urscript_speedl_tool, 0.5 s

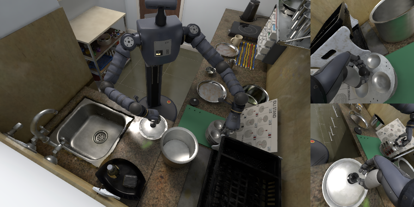R -7 927 534, 0 100 0, 96 0 26, 16, tips 15 32 125, 21 62 125, 4 62 125, -13 62 121, -27 64 109. L 444 879 436, 0 100 0, 31 0 95, 25, tips 15 -27 124, 24 -67 126, 5 -67 125, -10 -40 61, -21 -40 54. Base. Camera 1028, 1 81 59, 100 -1 0

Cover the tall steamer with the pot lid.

speedl(in_tool([0.000, 0.000, 0.000, 0.00, 0.00, 0.00]), a=5) # right
rq_move(213) # right
set_thumb([0.000, 0.000, 0.000]) # right
set_index([0.000, 0.000, 0.000]) # right
set_middle([0.000, 0.000, 0.000]) # right
set_ring([0.000, 0.000, 0.000]) # right
set_little([0.000, 0.000, 0.000]) # right
speedl(in_tool([0.000, 0.000, -0.068, 0.00, 0.00, 0.00]), a=5) # left
rq_move(226) # left
set_thumb([0.000, 0.000, 0.000]) # left
set_index([0.000, 0.002, -0.002]) # left
set_middle([0.000, 0.000, 0.000]) # left
set_ring([0.000, -0.002, -0.005]) # left
set_little([-0.002, -0.002, -0.006]) # left
set_base([0.000, 0.000, 0.000])
